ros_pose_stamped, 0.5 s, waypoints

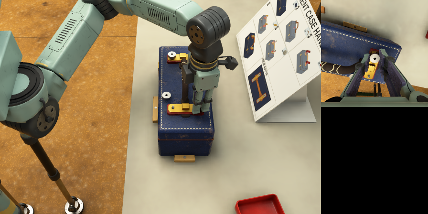R 659 15 965, 0 0 -100, 18 -98 0, 23. Base. Camera 521 -525 1639, 4 62 -78, 100 -8 -1
pose: {position: {x: 0.6588, y: 0.0153, z: 0.9649}, orientation: {x: -0.996, y: -0.088, z: 0.000, w: 0.001}}
gripper: {position: 0.0226}
base: {forward: 0.0000, left: 0.0000, turn_left: 0.000}

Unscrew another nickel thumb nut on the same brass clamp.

pose: {position: {x: 0.6590, y: 0.0153, z: 0.9645}, orientation: {x: -0.974, y: -0.226, z: 0.000, w: 0.000}}
gripper: {position: 0.0375}
